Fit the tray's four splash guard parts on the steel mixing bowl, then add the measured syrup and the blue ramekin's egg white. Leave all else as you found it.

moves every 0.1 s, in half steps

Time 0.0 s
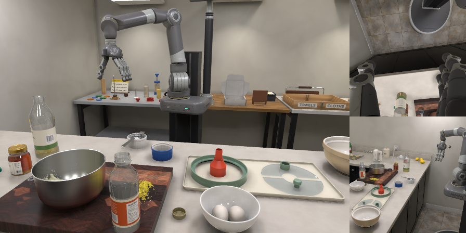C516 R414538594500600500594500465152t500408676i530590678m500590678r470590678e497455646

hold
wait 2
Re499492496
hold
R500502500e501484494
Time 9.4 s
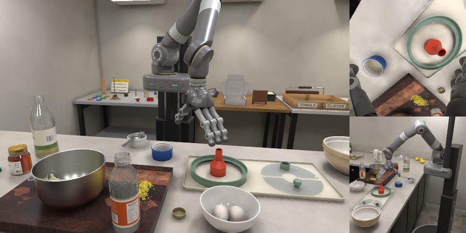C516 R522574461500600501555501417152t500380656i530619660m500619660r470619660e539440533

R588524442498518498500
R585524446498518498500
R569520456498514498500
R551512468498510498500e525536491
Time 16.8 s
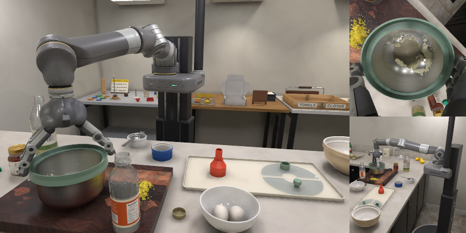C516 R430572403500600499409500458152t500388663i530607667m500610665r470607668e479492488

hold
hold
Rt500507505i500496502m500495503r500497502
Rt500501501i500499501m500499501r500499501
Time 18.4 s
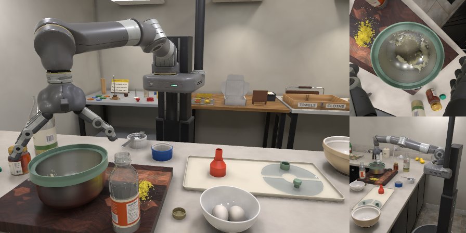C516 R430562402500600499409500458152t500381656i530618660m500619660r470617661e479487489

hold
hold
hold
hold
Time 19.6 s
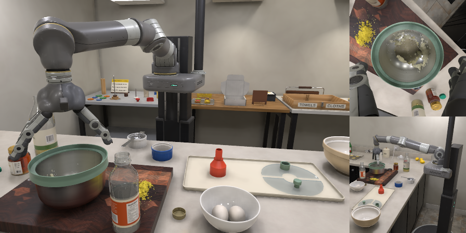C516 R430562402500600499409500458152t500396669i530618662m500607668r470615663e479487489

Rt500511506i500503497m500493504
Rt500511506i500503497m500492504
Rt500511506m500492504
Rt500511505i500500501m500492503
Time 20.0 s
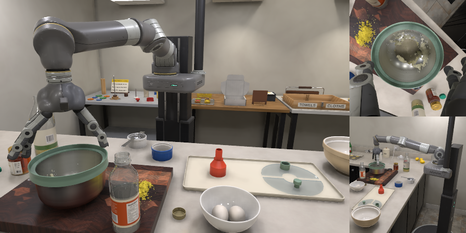C516 R430562402500600499409500458152t500406675i530621659m500599672r470615663e479487489

Rt500511505m500492503
Rt500511504i500500501m500492503
R506498501t500518506i500505496m500488504r500501500
R524490506t500519506m500488504e532490498
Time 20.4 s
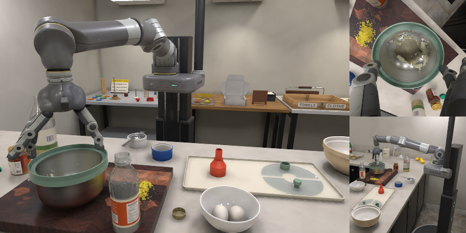C516 R431562403500600499409500458140t500423681i530624657m500586677r470616662e479487489

R547484511t500519505m500488504r500502500
R575486520t500517503m500488503r500503498
R597492526t500512502i500501499m500488503r500504497
R605494526t500510501m500488502r500505496
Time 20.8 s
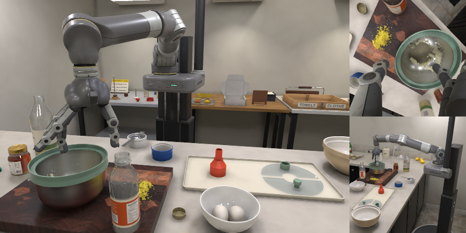C516 R448559407500600498409500458108t500441686i530627655m500572681r470620660e497479491

R605494526500500500500t500508501i500501499m500488502e596468524
R603494527t500507500m500488502e591474529
R603494527t500505500i500501499m500488501r500502498e584476532
R603496527t500505499m500489500r500502498e578480534
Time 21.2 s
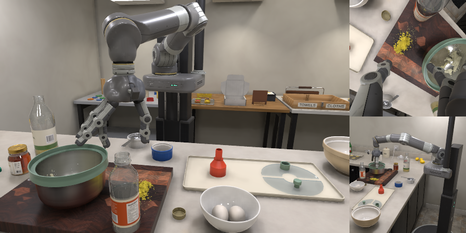C516 R471558413500600498409499458086t500448686i530627655m500557683r470624657e518472497

R605498524500500498500t500506499m500492500e574482536
R604500522t500506499m500493500r500501500e569486539
R604502522500500498500t500507498m500494499e565490540
R606506520498498498500t500508498r500501499e563494541
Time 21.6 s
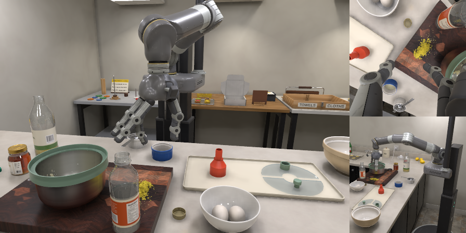C516 R495558418502600496409500458069t500456684i530627655m500548682r470626656e534469506

R605508518498498498500t500508498m500497499e561498541
R605510516498500498500t500508498m500497499r500503498
R603514514495500497500t500508497m500497498r500504496
R604516512495500497500t500508497m500497498
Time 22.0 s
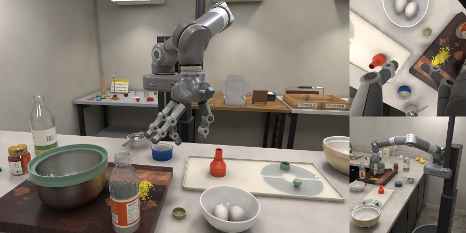C516 R515561421503600493409500458057t500464682i530627655m500545681r470626656e547468516

R604518512495500497500t500508497m500496499r500500499e548514537
R605520508493500497500t500508497m500496499e548520537
R605524506493500495500t500507496m500496498e544520536
R603526506493500495500t500506497r500499502e541524533
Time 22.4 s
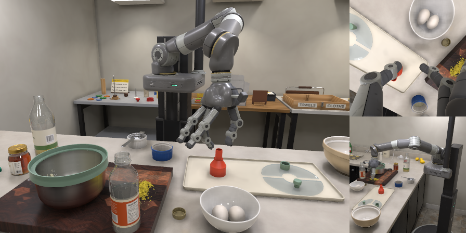C516 R541566423505599488409500458042t500474678i530627655m500539678r470626655e557472524

R601528505493500495500m500499499r500498502
R600530503491500496500r500500501
R602530502491500496500t500501499r500501499
R603530504491500496500r500504496
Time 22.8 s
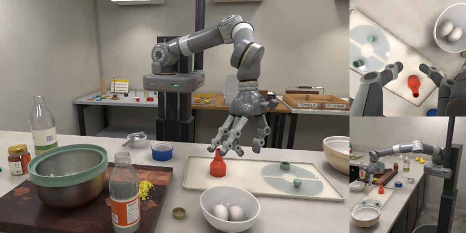C516 R561572424507598483409500458039t500477676i530627655m500539678r470624658e565478530

R602528502491500496500e529536525
R602528502491500496500r500504497e529544525
R600530503491500496500e525542522
R600530503491498496500r500503497e520540518
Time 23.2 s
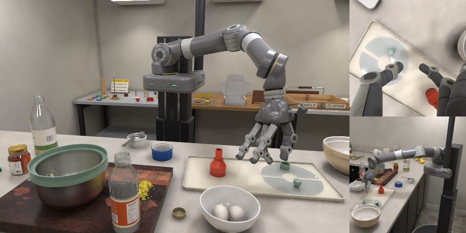C516 R587579424510597477409500458038t500477676i530627655m500539678r470627655e571487536

R594526502491498494500r500499500e517538515
R574522502493500495500r500499501
R551516502495500497500
R524506499
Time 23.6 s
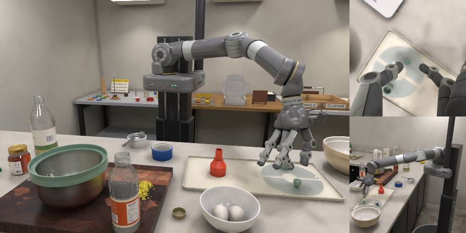C516 R602584425512595473409500458038t500477676i530627655m500539678r470627655e574495538

hold
hold
hold
hold
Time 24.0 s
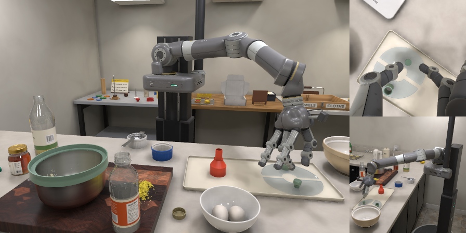C516 R602584425513595473409500458038t500477676i530627655m500539678r470627655e574495538

hold
hold
hold
hold
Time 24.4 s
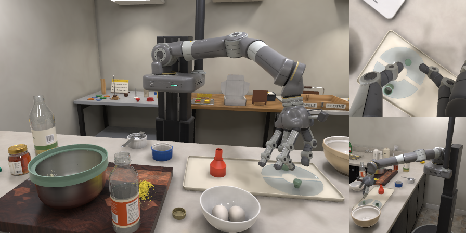C516 R602584425513595473409500458038t500477676i530627655m500539678r470627655e574495538

hold
R502520500
R506542501498500500500
R506550499
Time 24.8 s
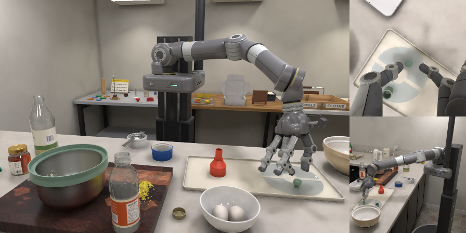C516 R603588425513595472409500458038t500477676i530627655m500539678r470627655e574497537

R506546499
R500536498
R494528499
R493524497
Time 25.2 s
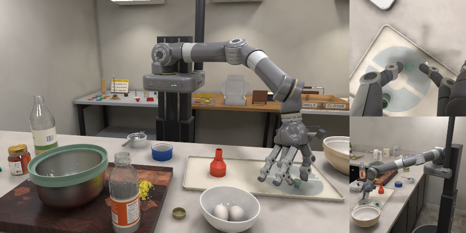C516 R603597424513595472409500458038t500477676i530627655m500539678r470627655e573502536

R493520497
R496512499
Re502510502
hold
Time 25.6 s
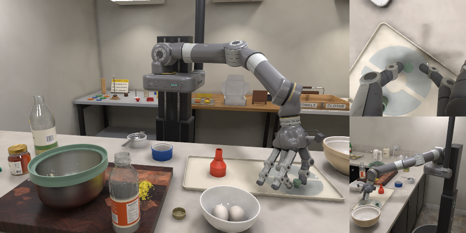C516 R602600424513595472409500458039t500477676i530627655m500539678r470627655e573504535

R500500500
hold
Rm500494501
Rm500491500
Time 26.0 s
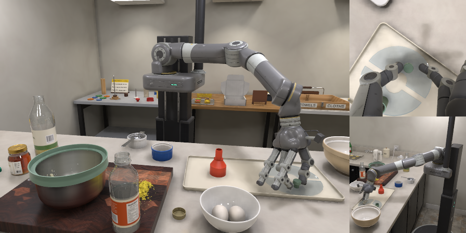C516 R602600424513595472409500458038t500477676i530627655m500538678r470627655e573504535

Rm500491499
Rm500490499
Rm500491499
Rm500492499
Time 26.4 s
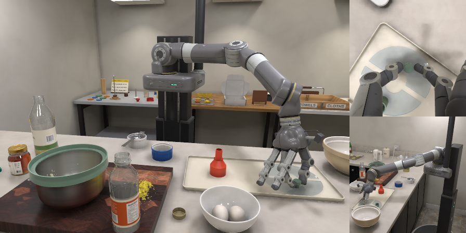C516 R602600424513595472409500458024t500477676i530627655m500524677r470627655e573504535

Rm500491499
Rm500492498
Rm500491498
Rt500502500m500491497
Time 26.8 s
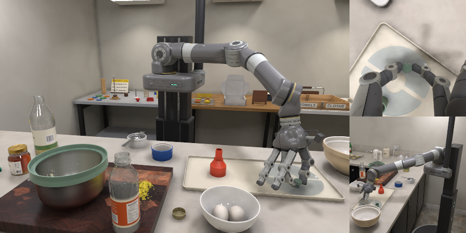C516 R602600424513595472409500458020t500476676i530627655m500519677r470627655e573504535

Rt500503500
Rt500505499
Rt500507498
Rt500508498
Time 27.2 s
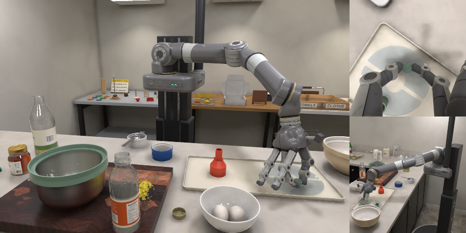C516 R602600424513595472409500458019t500476676i530627655m500519677r470627655e573504535

R498486500
R498464500
R485442499500502500500
R460430496500502500500
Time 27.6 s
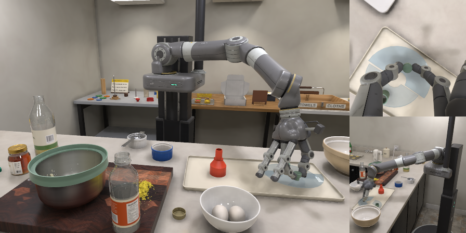C516 R600591423513595471409500458019t500477676i530627655m500519677r470627655e574499536

R433438491500502500500
R407458486500502500500e489456494
R393472484500504500500e485464487
R391474485e482466481
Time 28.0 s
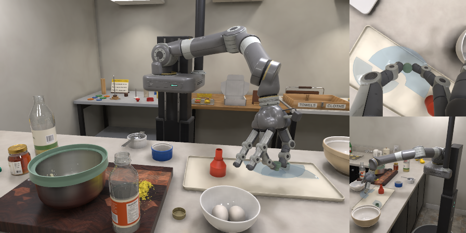C516 R579582420513595471408500460019t500477676i530627655m500519677r470627655e571489536

R393472484502502500500
R393474484502504502500
R393474482500504502500
R393474484500504500500
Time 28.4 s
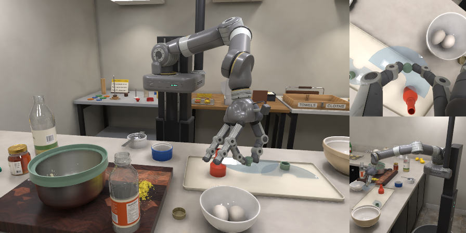C516 R555576416512595471407500462019t500477676i530627655m500519677r470627655e565480530

R391474485500504500500e468474470
R391474485500504502500e467480468
R395474484e460478465
R393474484500504500500e456478464
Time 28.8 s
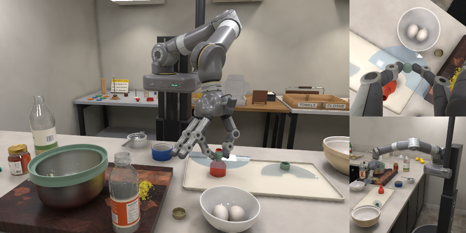C516 R532570413511595471407500465019t500477676i530627655m500519677r470627655e557474523

R391472485500504500500e454480462
R391472485e450480463
R393474484500504500500e448482463
R393474484e446486462
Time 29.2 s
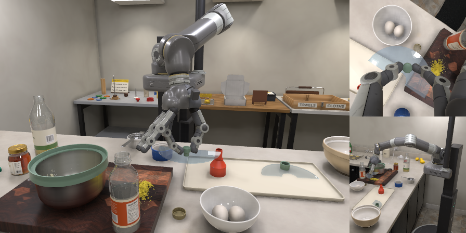C516 R511565410511595470406500467019t500477676i530627655m500519677r470627655e546470514

R393474484500504502500e444488462
R393472484500504502500e440490463
R393472484500504500500e438494465
R393474484e434496466
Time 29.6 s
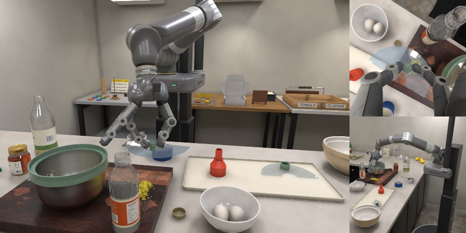C516 R487559406510595470405500469019t500477676i530627655m500519677r470627655e533468506

R393476484500504500500e430500465
R393478482e428504467
R392482479498504500500e424510466
R391484477498506500500e420514467
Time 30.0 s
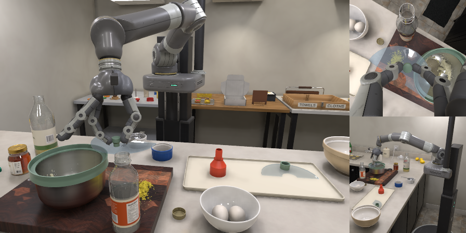C516 R463555402509595470404500472019t500477676i530627655m500519677r470627655e517469498

R393488476500506500500e417520470
R393492474500506500500e413528472
R397496473498508500500
R401496473498508500500
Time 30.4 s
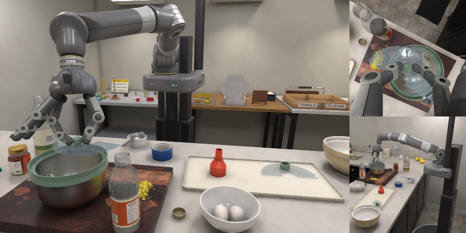C516 R437553395507595470403500477019t500477676i530627655m500519677r470627655e497475492

R418496477498506500500
R438496484498504500500
R466498490
R487498496
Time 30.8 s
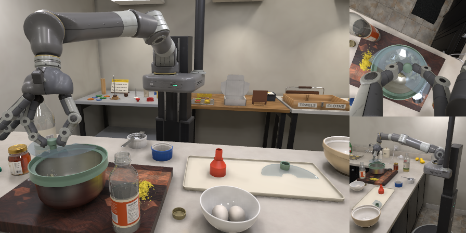C516 R425552392507595470402500479019t500477676i530627655m500520677r470627655e482480490

hold
hold
hold
R500500500
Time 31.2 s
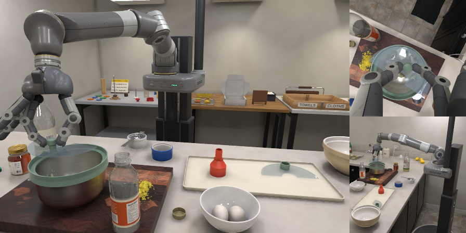C516 R425552392507595469402500480019t500477676i530627655m500520677r470627655e482480490

R502506500
R502524498
R501540496502498500500
R501546494
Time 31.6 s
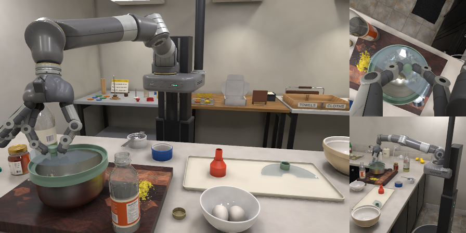C516 R425558391507595470402500479019t500477676i530627655m500520677r470627655e481482489

R499540496
R500526498
R500514500e504512497
R500512500e504512497
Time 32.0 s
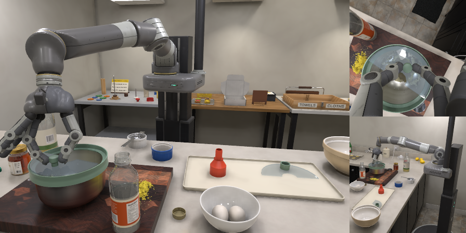C516 R425564391507595470402500479019t500477676i530627655m500520677r470627655e481486489

R500512500
R500512500
R500510500
hold
